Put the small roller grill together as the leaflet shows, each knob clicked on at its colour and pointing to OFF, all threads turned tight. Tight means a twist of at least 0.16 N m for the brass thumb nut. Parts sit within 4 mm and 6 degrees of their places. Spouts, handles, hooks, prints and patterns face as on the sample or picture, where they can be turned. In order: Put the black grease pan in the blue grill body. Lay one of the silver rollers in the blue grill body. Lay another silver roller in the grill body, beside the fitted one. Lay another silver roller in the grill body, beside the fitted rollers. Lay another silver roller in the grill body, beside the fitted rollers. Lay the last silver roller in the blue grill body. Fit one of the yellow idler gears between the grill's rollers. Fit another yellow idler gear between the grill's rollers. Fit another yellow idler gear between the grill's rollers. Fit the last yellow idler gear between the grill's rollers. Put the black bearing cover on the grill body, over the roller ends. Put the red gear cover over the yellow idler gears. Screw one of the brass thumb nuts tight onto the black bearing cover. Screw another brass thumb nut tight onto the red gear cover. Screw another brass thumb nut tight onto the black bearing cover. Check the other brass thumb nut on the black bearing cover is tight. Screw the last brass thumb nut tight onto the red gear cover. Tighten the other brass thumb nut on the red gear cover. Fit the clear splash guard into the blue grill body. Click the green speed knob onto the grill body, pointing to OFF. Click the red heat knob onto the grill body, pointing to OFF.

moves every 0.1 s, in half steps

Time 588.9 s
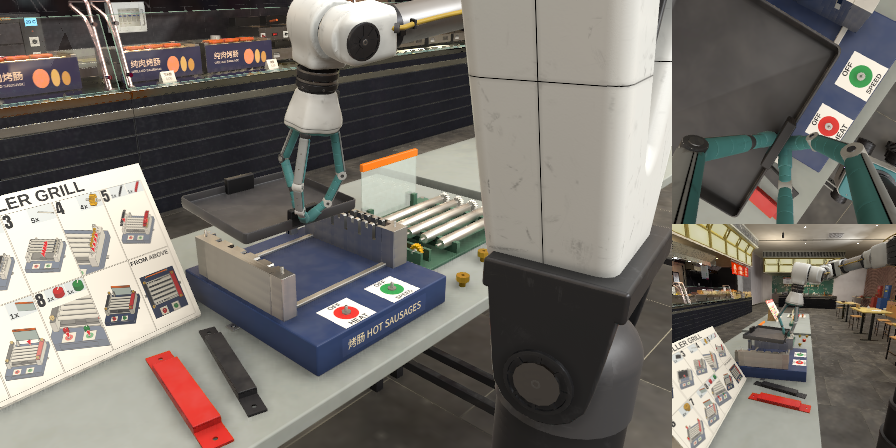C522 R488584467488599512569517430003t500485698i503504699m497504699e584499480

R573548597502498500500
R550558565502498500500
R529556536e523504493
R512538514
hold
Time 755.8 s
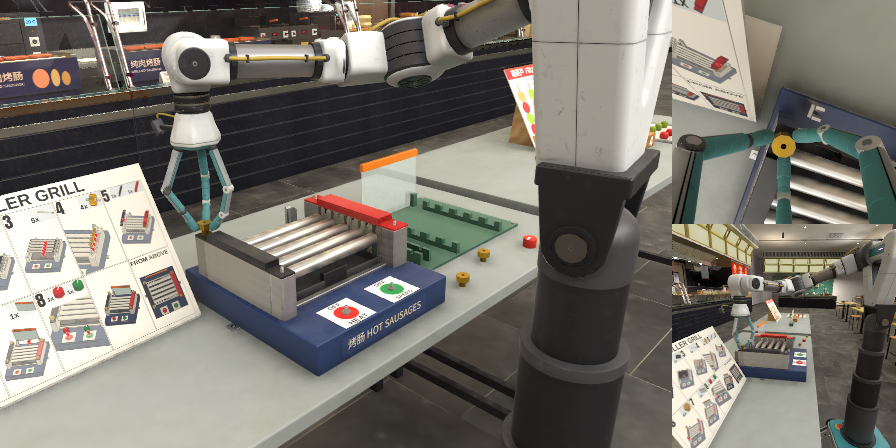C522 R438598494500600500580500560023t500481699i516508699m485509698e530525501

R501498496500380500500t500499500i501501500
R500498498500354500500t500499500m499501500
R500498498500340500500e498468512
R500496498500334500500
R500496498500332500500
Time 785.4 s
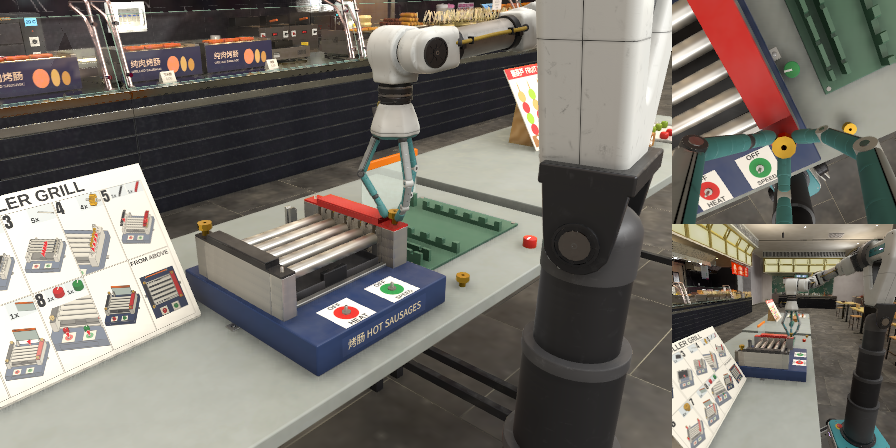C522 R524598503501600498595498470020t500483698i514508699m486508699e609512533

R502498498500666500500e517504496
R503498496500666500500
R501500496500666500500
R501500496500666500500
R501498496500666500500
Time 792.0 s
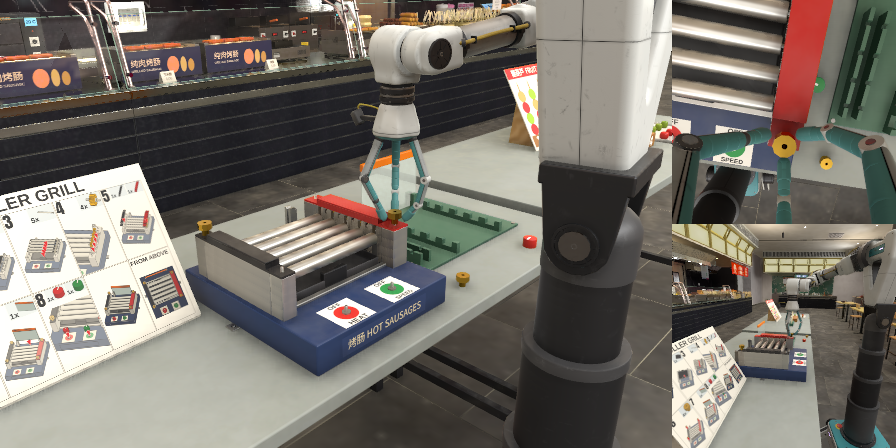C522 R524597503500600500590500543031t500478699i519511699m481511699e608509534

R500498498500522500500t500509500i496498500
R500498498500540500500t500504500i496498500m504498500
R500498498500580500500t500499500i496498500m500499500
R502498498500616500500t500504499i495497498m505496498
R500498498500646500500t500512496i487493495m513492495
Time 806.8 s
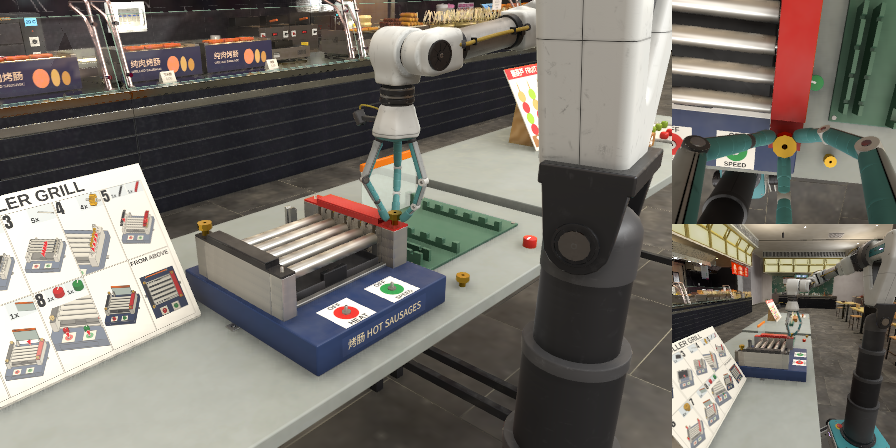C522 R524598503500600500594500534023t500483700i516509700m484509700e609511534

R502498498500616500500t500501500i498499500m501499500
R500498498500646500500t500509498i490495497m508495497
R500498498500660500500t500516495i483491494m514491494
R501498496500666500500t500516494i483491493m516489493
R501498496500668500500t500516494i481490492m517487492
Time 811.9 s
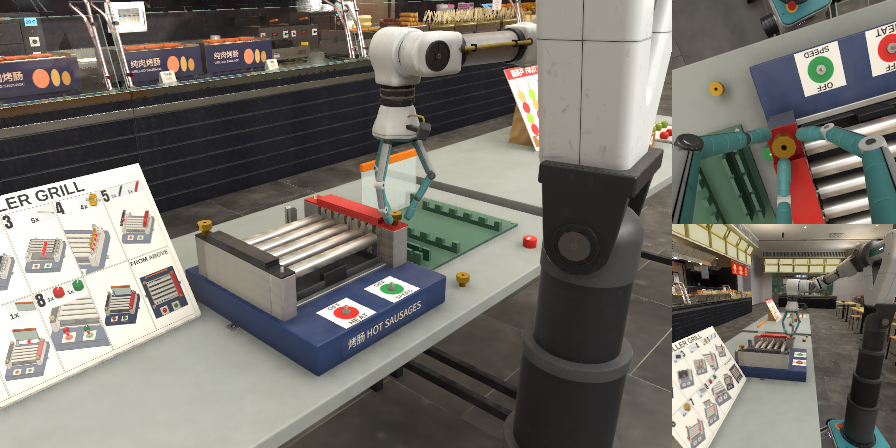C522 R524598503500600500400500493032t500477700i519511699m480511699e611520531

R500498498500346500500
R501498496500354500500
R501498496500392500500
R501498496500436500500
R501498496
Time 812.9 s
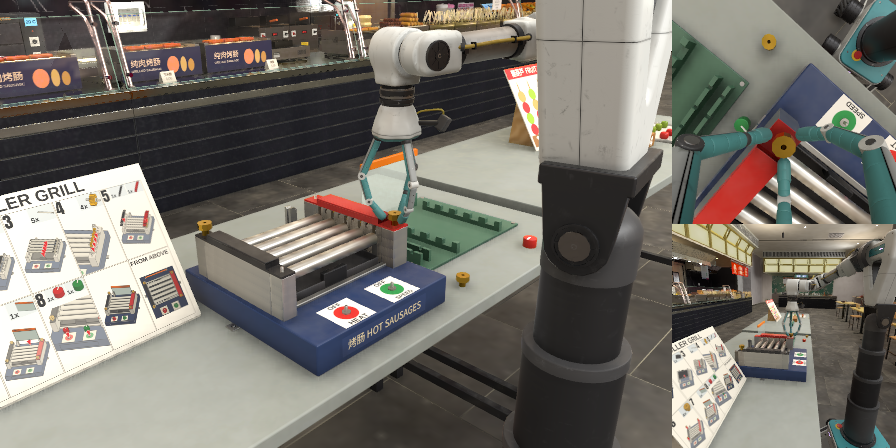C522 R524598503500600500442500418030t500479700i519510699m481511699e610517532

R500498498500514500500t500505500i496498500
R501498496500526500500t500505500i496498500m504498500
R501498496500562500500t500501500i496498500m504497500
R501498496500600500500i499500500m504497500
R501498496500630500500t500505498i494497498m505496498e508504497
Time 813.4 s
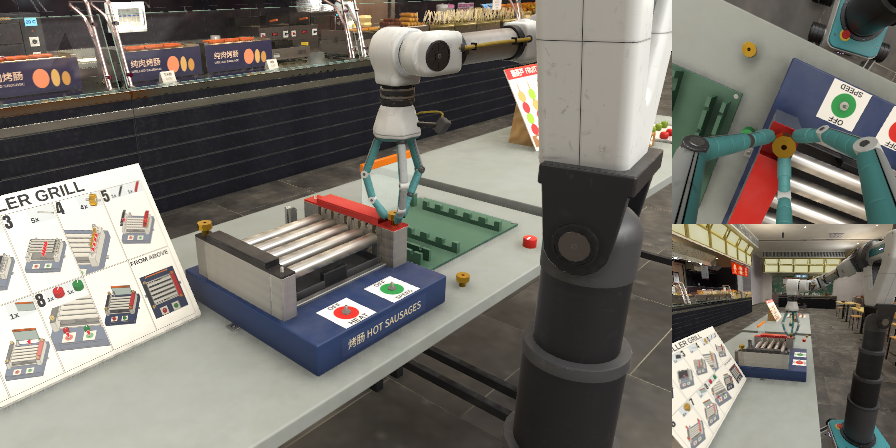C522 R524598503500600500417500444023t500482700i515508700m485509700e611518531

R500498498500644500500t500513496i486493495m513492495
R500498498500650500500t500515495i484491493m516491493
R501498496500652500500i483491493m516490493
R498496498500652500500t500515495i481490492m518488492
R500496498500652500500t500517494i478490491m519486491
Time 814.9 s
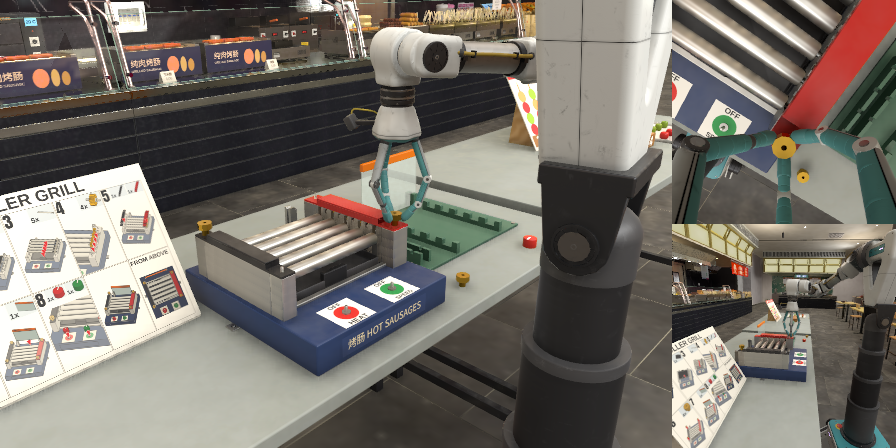C522 R524598503499600500569500572019t500484699i514507699m486508699e613529526

hold
hold
hold
hold
R503496496500496498500t500513496i483493494m516489493
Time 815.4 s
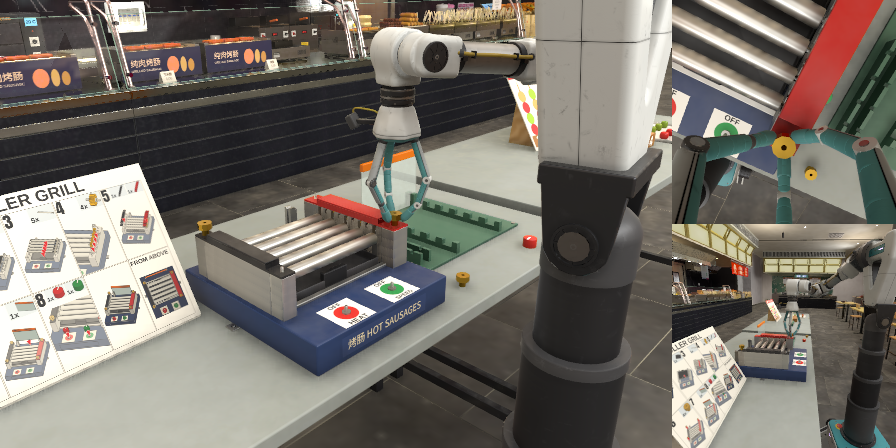C522 R524598503499600500575500566019t500484699i514507699m486509699e613530526

R503496496500492498500t500504499i494498498m505496498
R503496496500484500500t500499500i501500500m499500500
R503498496500472500500t500499500i501501500m499501500
R501498496500434500500t500499500i501501500m499501500
R501498496500396500500t500499500i501501500m498501500e502474512
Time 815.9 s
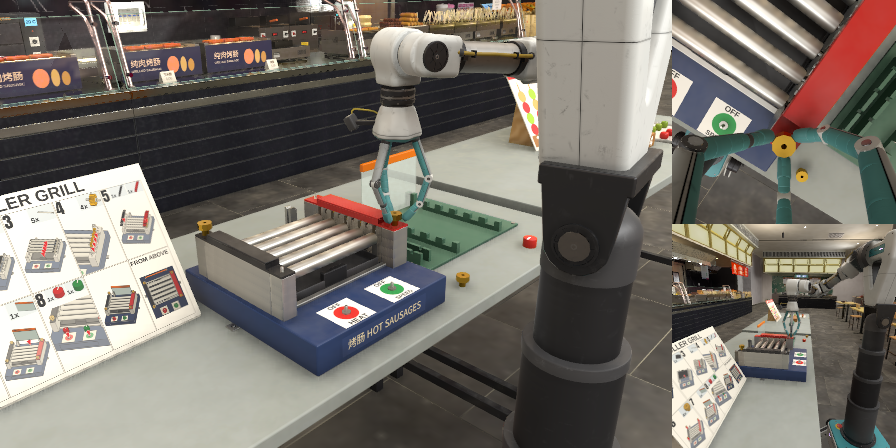C522 R524598503500600500559500581024t500481699i516509699m484509699e613530526

R500498498500364500500t500497500i503501500m497502500
R501498496500350500500
R501498496500344500500t500499500
R500496498500342500500t500499500i501501500
R500496498500340500500
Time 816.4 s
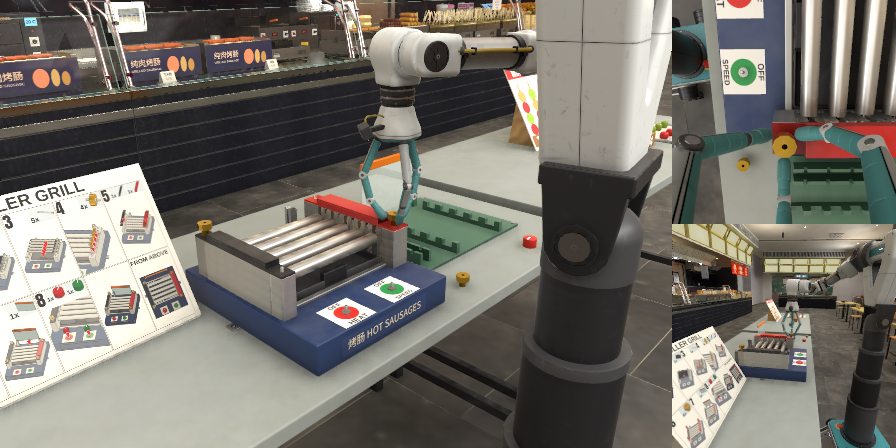C522 R525598503500600500464500593030t500478699i519510699m481511700e612525528

R500496498500340500500i500501500m499500500
R499498496500340500500i500501500e503472510
R501498496500340500500
R501498496500340500500
R500498498500340500500
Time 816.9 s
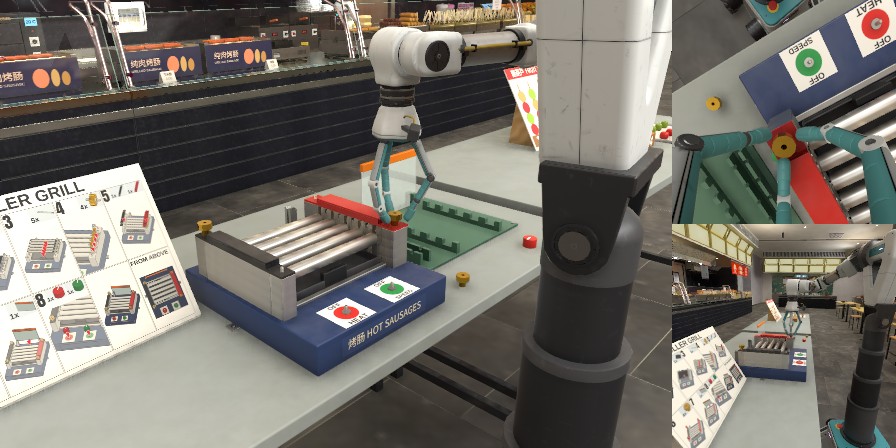C522 R524598503500600500401500514032t500478699i519511699m480511700e611521530

R500498498500340500500
R500498498500340500500
R500498498500340500500
R501498496500340500500
R501498496500340500500e501476508
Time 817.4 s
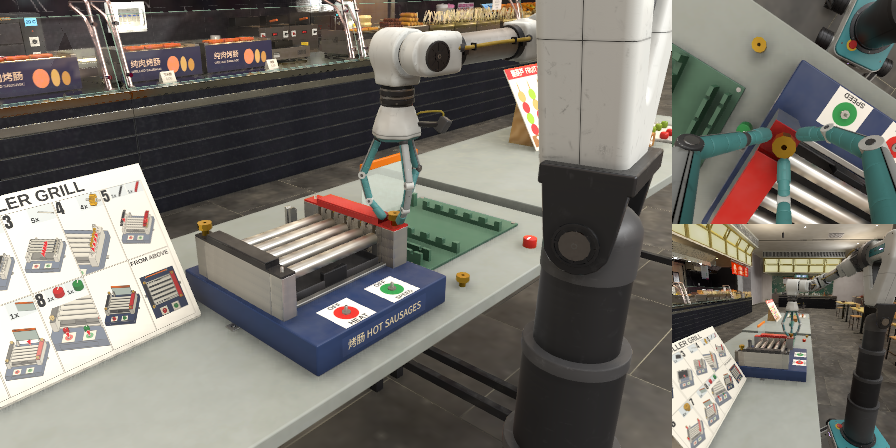C522 R524598503500600500440500420031t500478699i519511699m480511699e611518531

R500496498500348500500
R500496498500388500500
R501498496500434500500
R501498496
hold
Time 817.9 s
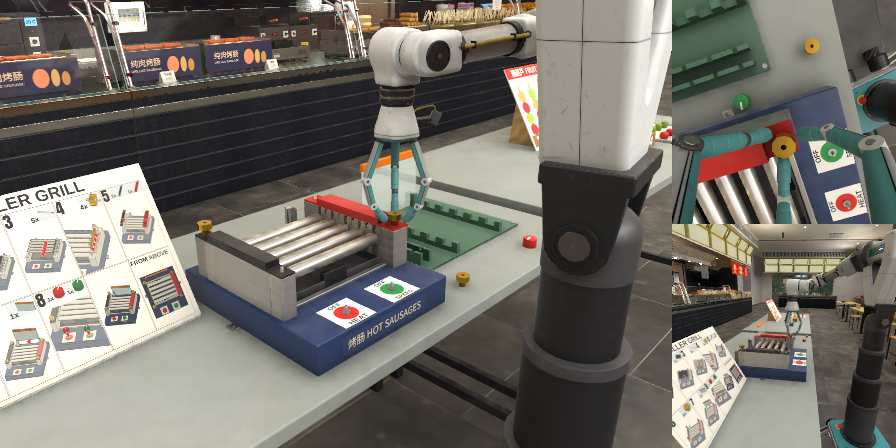C522 R525598503500600500496500400031t500478699i519511699m480511699e610515532

hold
hold
Rt500503500i498499500m503499500
R500500498t500505500i496498500m504498500
R500500498500512500500t500505500m504498500
R500500498500530500500t500505500i496498500m504497500
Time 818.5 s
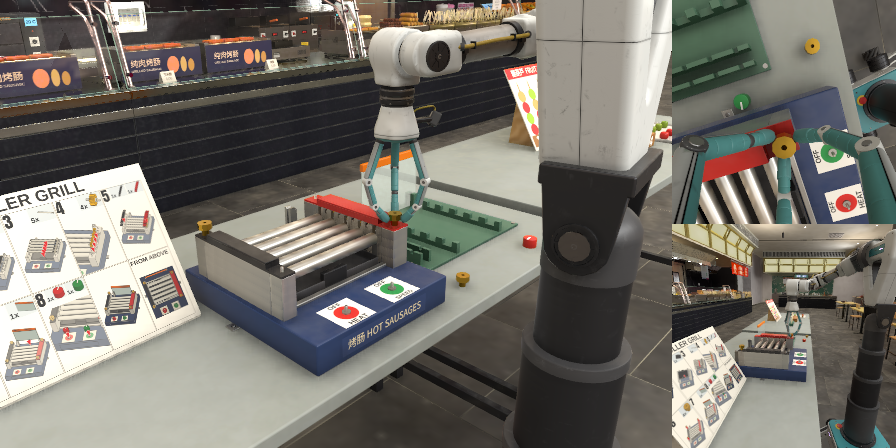C522 R524598503500600500494500400024t500482700i516509699m484509700e610515532

R501500496500554500500t500500499i496498500m504497500
R501498496502574500500t500502499i498499499m502499499
R501498496502580500500t500512496i485492494m514491494
R500498498500578500500t500524492i473485487m527484487
R498498498500574500500t500530488i464481482m536478481
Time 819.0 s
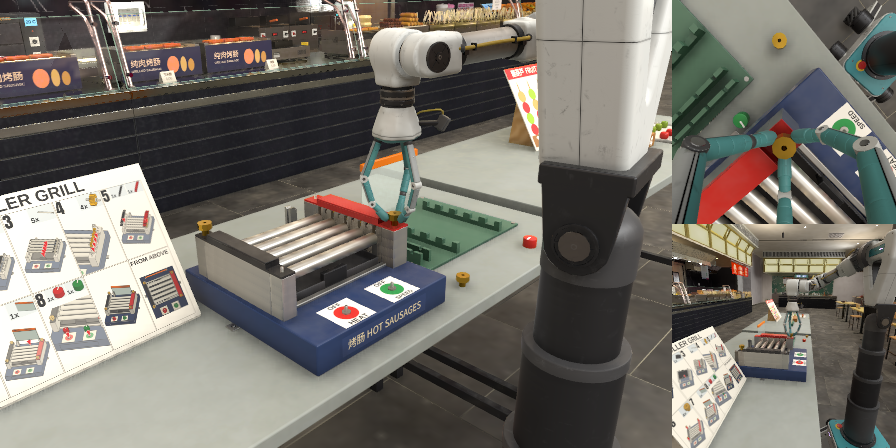C522 R525599503500600500449500414019t500485699i514507699m486509699e610517532

R499498496500572500500t500528488
R499498496500572500500
R499498496500572500500i464484482m534476481
R499496496500572500500
R499496496502572500500e506500499
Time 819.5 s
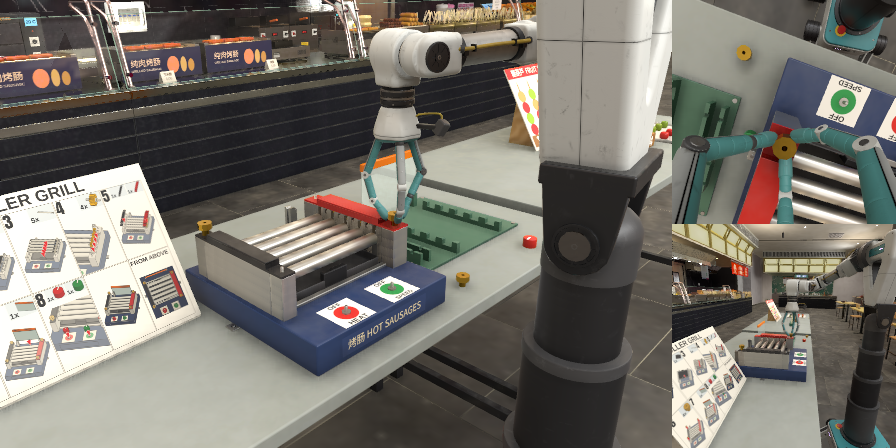C522 R525599503500600500415500447018t500486698i514506698m487510699e611519531

R499496496502572500500t500526489i463485482
R498496498500572500500
R498496498500572500500i462486482m533475481
R498496498500572500500
R498496498500572500500i461488482m531473482
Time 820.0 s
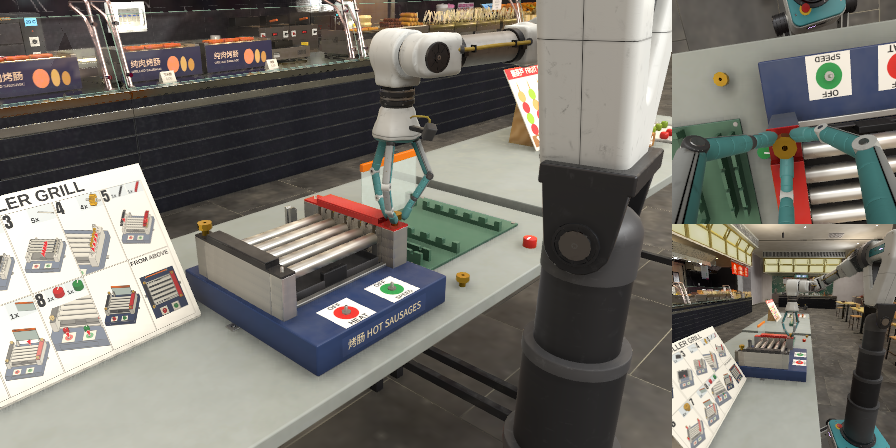C522 R525599503500600500400500493018t500486698i515505698m488511698e611520531

R498496498500568500500
R499496496500558500500i460490482m530472482
R498496498502544500500
R498496498502534500500i459491482m530471482
R498496498502528500500
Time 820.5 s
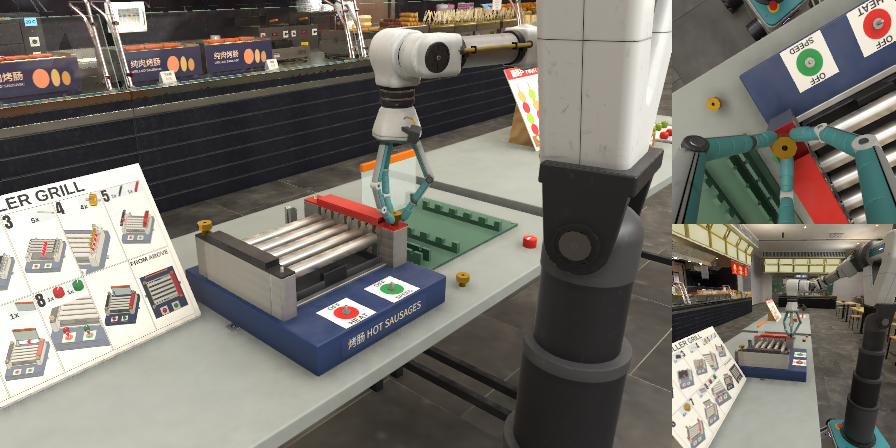C522 R525599503500600500403500526018t500486698i515505698m488511698e611521530

R498496498500526500500t500526490i458493482m529470482
R500498498500494500500
Rm529469482
hold
Ri458493482m529469482
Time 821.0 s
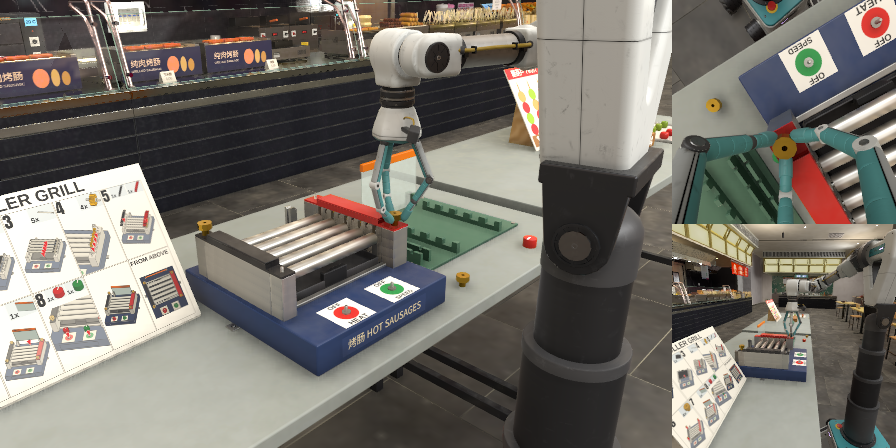C522 R525599503500600500403500525018t500486698i514506698m487510699e611522530

hold
Rt500516495i474495491m520483491
R500496498t500503499i495499499m503497499
R500494498t500499500i501500500m499500500
R500494498t500499500i501501500m499500500
R500494498t500499500i501501500m498500500
R501494496t500498500i501502500m498501500
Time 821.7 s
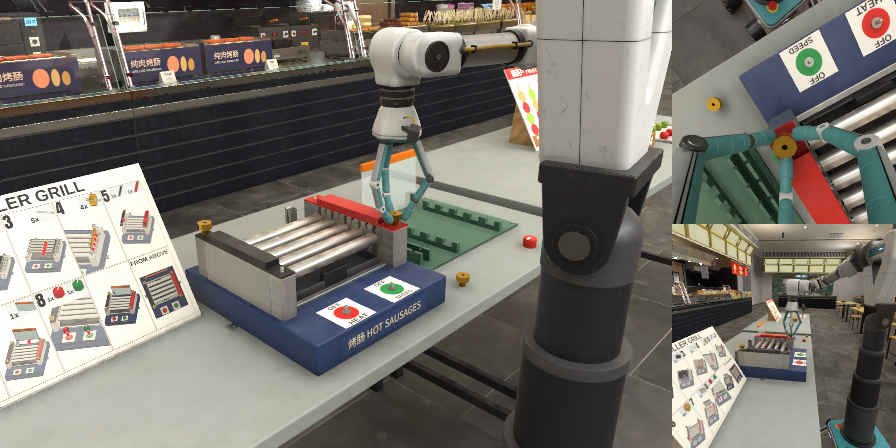C522 R525598503500600500403500525023t500483699i518507699m485511699e611521530

Rt500497499i502502499m497501499
hold
Rt500498500i501502500m498501500
Rt500498501i501502501m498500501
Rt500498501i501502501m498500501
R500490498t500498501i500502500
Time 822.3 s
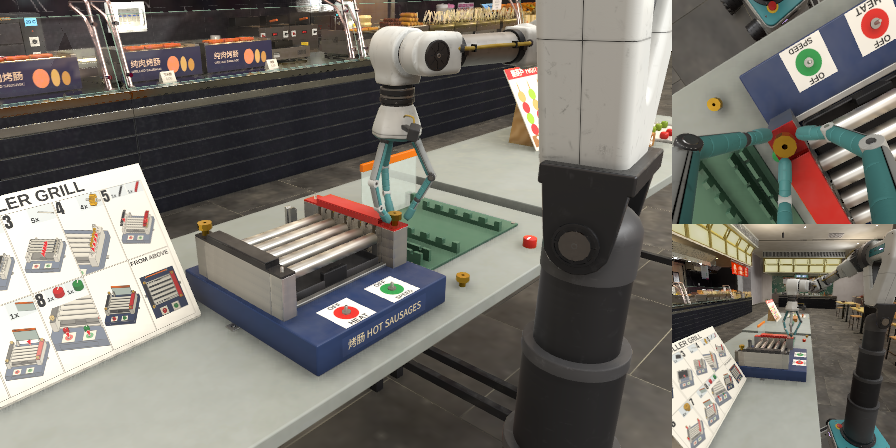C522 R525598503500600500403500525032t500478699i520510699m481512699e611521530

R502468498500494500500i500501500m499499500
R512452498500484500500i500501500
R534458501500462500500
R562482503500436500500
R586516506500406500500
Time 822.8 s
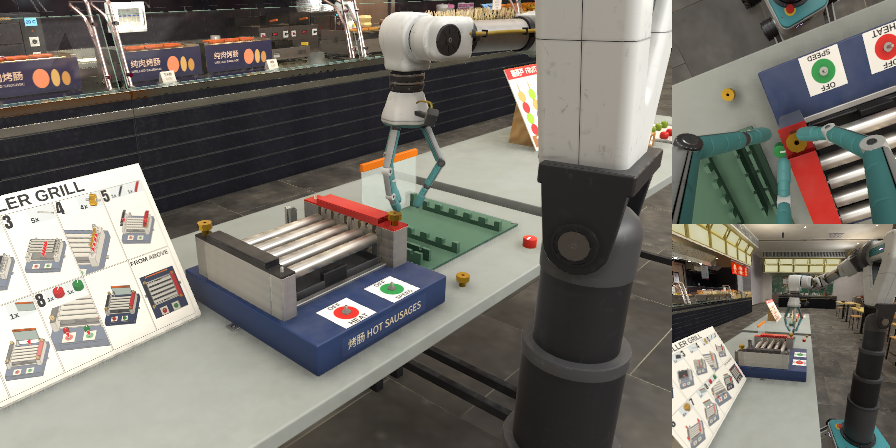C522 R530593503500600500400500503033t500477699i520511699m480511699e615517531

R600544508500382500500
R600558508502366500500
R598568507502358500500
R590576504500356500500
R582586505500356500500
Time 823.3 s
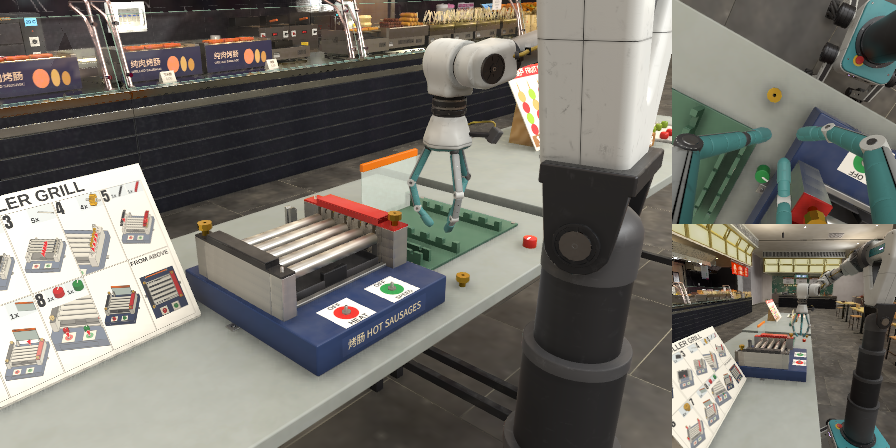C522 R549605505500600500435500424033t500477699i520511699m480511699e633509527

R572600504500358500500
R560606504500370500500
R540598500500400500500
R524578499500432500500
R510548497502462500500
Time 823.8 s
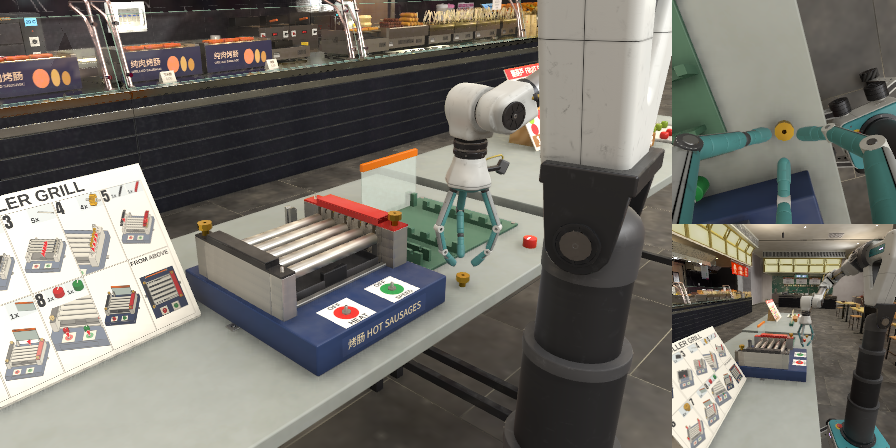C522 R558624506500600499501499400033t500477699i520511699m480511699e637509525

hold
hold
R501500496500498500500
hold
hold
hold
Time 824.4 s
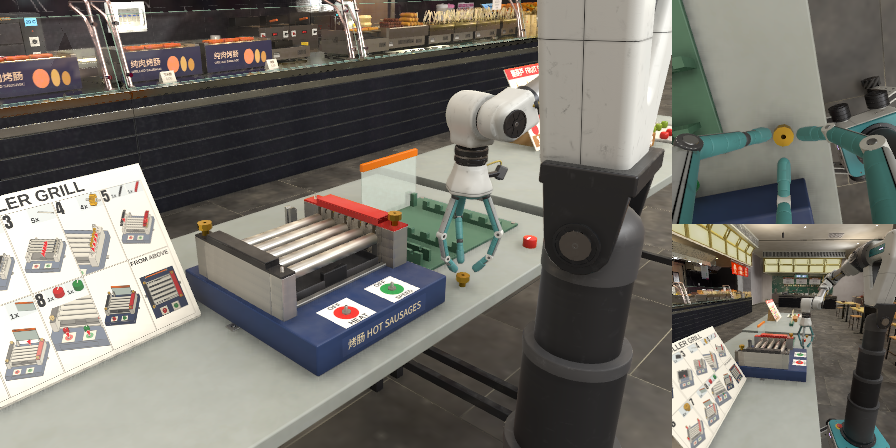C522 R558626506500600500506500400033t500477699i520511699m480511699e637511525

R500512498
R500528498
R500538498e490510503
R500536498e488510502
R500524498e494506501
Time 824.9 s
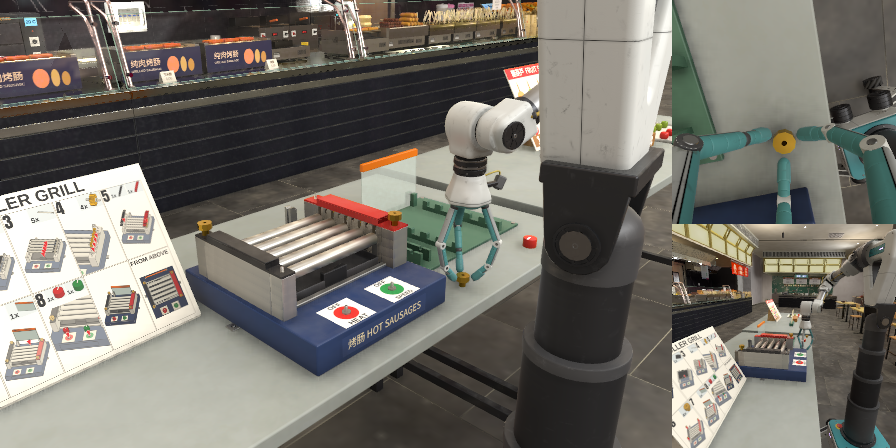C522 R558631506500600500506500400033t500477699i520511699m480511699e635513525

hold
hold
hold
hold
Rt500504500i496498500m504498500
hold
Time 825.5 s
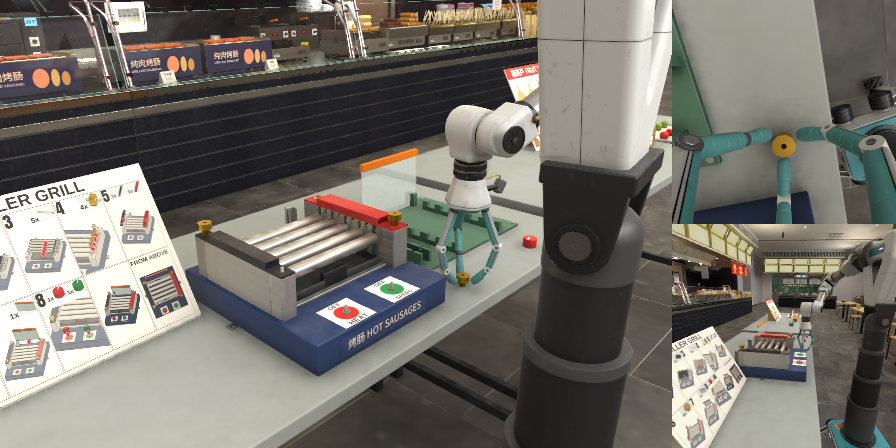C522 R558632506500600500506500400029t500479699i518510699m482510699e635514525

Rt500504500i496498500m504498500
Rt500504500i496498500m504498500
Rt500502499i497498499m503498499
Rt500506498i492495497m508496497
Rt500507498i491494497m509495497
Rt500508498i491495497m509495497
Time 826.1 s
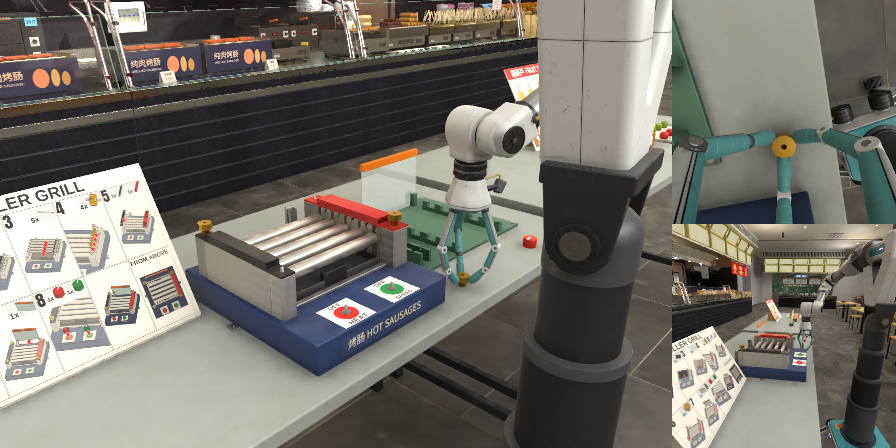C522 R558632506500600500506500400021t500483699i515508699m485509699e635514525

Rt500507498i491495497
Rm509494497
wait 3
Re509506493
Re518512488
Re521520483
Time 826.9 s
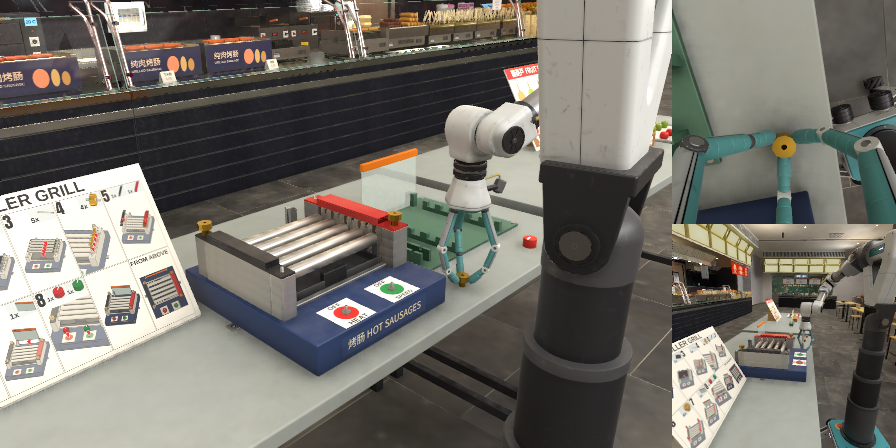C522 R558632506500600500506500400021t500483699i515508699m485509699e636515524

R500498498e523522481
Re521524481
Re523524479
Re523526477
Re523526477
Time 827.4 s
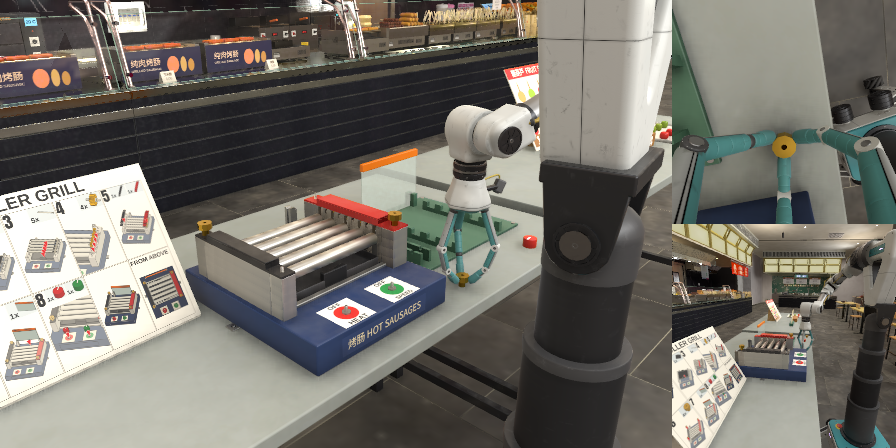C522 R558632506500600500506500400021t500483699i515508699m485509699e639520521

Re524530473
Re524532471
Ri490496497e525536467
Re525538465
Re526544459
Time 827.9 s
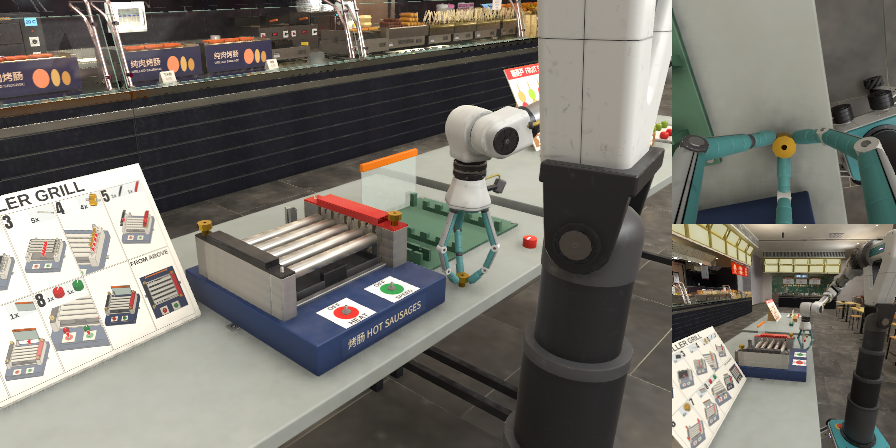C522 R558632506500600500506500400021t500483699i514509699m485508699e643528515

R500494498e524542459
R501480496e520522472
R501458496502498500500e515492494
R495426495502486500500e510462517
R485396490500472500500e500446532
